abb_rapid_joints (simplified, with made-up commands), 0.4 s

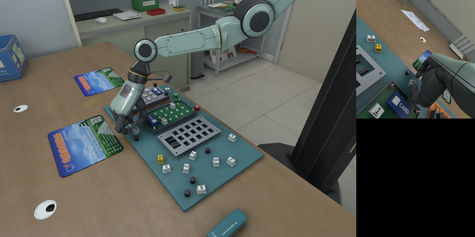R joints -3 40 44 24 -59 -48, 767 119 28, -5 -5 -100, 73 68 -7, 12, tips 23 34 128, 23 79 130, 8 52 90, -14 48 80. Torso joints 668. Base. Camera 656 705 522, -6 -78 -62, -100 9 -2
MoveAbsJ [-2.9,39.6,43.5,24.3,-58.8,-48.4], v10, fine, tool0;
g_MoveTo 11.9;
Set_thumb [22.6,34.4,128.4];
Set_index [23.2,78.6,130.3];
Set_middle [8.2,52.1,89.6];
Set_ring [-13.8,48.0,79.9];
Set_torso [667.9];
Set_base [0.0,0.0,0.0];

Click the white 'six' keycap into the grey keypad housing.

MoveAbsJ [-3.0,39.8,42.0,24.4,-57.6,-49.0], v20, fine, tool0;
g_MoveTo 2.7;
Set_thumb [23.4,42.8,126.3];
Set_index [24.9,70.0,128.2];
Set_middle [8.2,52.3,86.1];
Set_ring [-13.6,48.7,77.0];
